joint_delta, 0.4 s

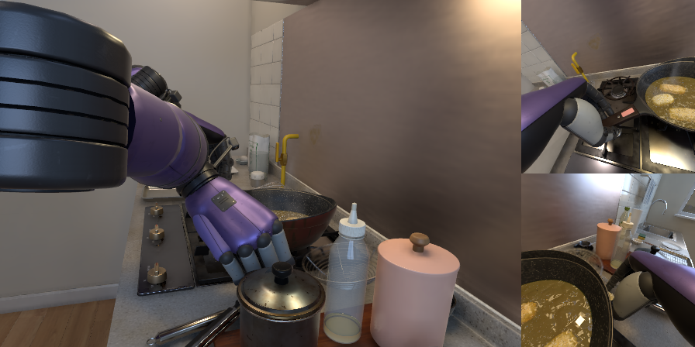R joints 93 20 -104 100 49 -104 161, 838 -169 937, 43 8 -90, 30 -95 6, 14, tips 26 52 218, 27 107 220, 12 77 117, -17 72 104, -38 71 94. L joints 84 42 -79 119 47 -96 108, 765 219 1032, 13 -21 -97, -85 -52 0, 32, tips 27 -53 217, 37 -112 219, 7 -110 219, -22 -109 212, -48 -110 191. Torso joints 472. Camera 611 -777 1317, 28 93 -24, 96 -28 3

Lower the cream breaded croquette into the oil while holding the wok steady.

R530509522546535460507486t501506499i501495499m500500499r500501499l501500499 L498499499500498500503485t501485496i500507498m500505498r500503499l500500500 T502
